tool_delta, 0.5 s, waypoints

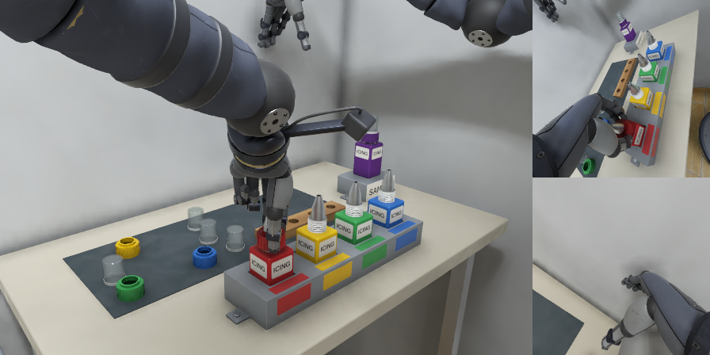R 35 59 956, 0 100 0, -70 0 72, 96, tips 15 -12 123, 21 106 124, 4 106 125, -13 107 122, -28 104 102. L 11 273 536, 0 100 -1, -5 -1 -100, 29, tips 16 -25 124, 24 -68 125, 6 -70 125, -10 -40 60, -21 -40 54. Camera 374, 0 34 94, 100 0 0

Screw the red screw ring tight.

R500501500 L498500500501500555485t499479494i498512497m501510497r500499497l500499498
